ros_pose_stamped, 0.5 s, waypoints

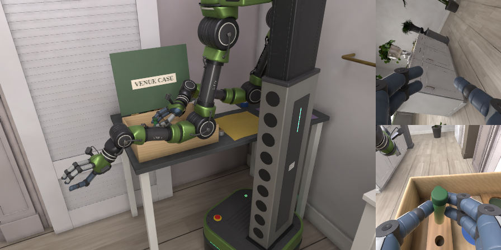R 294 398 130, 23 85 -46, 96 -26 0, 11, tips 0 -13 145, 12 15 146, -12 14 147. L 193 843 105, 2 98 -22, 31 -21 -93, 44, tips 0 31 146, 12 -30 147, -12 -30 146. Base. Camera -662 1035 715, 67 -58 -46, -67 -74 -4
right_pose: {position: {x: 0.2942, y: 0.3979, z: 0.1305}, orientation: {x: -0.680, y: -0.519, z: -0.412, w: 0.314}}
right_gripper: {position: 0.0106}
right_thumb: {thumb_x: 0.0000, thumb_y: -0.0132, thumb_z: 0.1448}
right_index: {index_x: 0.0115, index_y: 0.0146, index_z: 0.1461}
right_middle: {middle_x: -0.0115, middle_y: 0.0144, middle_z: 0.1467}
left_pose: {position: {x: 0.1927, y: 0.8430, z: 0.1052}, orientation: {x: -0.772, y: -0.114, z: -0.107, w: 0.616}}
left_gripper: {position: 0.0437}
left_thumb: {thumb_x: 0.0000, thumb_y: 0.0310, thumb_z: 0.1455}
left_index: {index_x: 0.0115, index_y: -0.0298, index_z: 0.1465}
left_middle: {middle_x: -0.0115, middle_y: -0.0298, middle_z: 0.1465}
base: {forward: 0.0000, left: 0.0000, turn_left: 0.000}

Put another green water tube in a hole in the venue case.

right_pose: {position: {x: 0.2971, y: 0.4225, z: 0.1002}, orientation: {x: -0.679, y: -0.519, z: -0.413, w: 0.315}}
right_gripper: {position: 0.0000}
right_thumb: {thumb_x: 0.0000, thumb_y: -0.0011, thumb_z: 0.1395}
right_index: {index_x: 0.0115, index_y: 0.0066, index_z: 0.1430}
right_middle: {middle_x: -0.0115, middle_y: 0.0026, middle_z: 0.1418}
left_pose: {position: {x: 0.1924, y: 0.8431, z: 0.1060}, orientation: {x: -0.773, y: -0.111, z: -0.108, w: 0.615}}
left_gripper: {position: 0.0443}
left_thumb: {thumb_x: 0.0000, thumb_y: 0.0309, thumb_z: 0.1455}
left_index: {index_x: 0.0115, index_y: -0.0307, index_z: 0.1469}
left_middle: {middle_x: -0.0115, middle_y: -0.0307, middle_z: 0.1469}
base: {forward: 0.0003, left: -0.0005, turn_left: 0.000}
